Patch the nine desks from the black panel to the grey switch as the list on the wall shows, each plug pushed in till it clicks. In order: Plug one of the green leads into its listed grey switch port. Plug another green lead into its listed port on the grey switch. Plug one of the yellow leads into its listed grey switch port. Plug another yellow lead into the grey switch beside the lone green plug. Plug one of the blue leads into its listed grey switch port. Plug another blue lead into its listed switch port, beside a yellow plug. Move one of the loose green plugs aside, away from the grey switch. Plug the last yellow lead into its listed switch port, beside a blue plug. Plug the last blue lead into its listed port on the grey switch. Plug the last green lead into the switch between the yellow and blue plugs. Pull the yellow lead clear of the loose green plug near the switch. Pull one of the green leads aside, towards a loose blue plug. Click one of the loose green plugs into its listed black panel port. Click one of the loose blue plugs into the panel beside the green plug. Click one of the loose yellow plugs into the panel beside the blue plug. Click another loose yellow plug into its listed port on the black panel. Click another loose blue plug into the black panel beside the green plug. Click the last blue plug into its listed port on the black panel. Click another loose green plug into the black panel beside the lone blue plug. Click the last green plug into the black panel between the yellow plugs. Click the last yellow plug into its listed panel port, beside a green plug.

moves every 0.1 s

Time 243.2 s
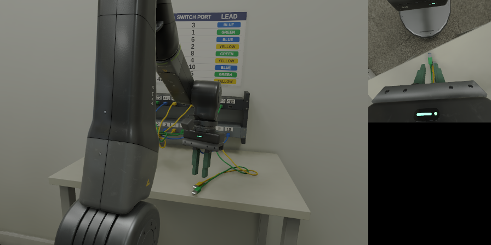C512 R514572402494599490415500552020e482456346

R497509497
R495516495
R496512495
hold
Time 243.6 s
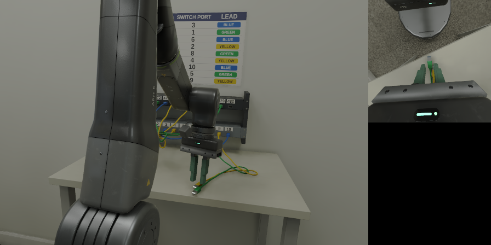C512 R513577400494599489415500552020e482456348

R500500499
R500500500
hold
hold
R500501499
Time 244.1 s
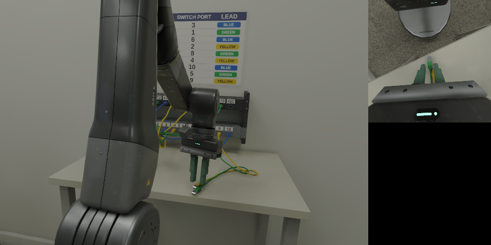C512 R513577400494599490415500552020e482456348

R500503499
R500504499
R499504499
R499504499
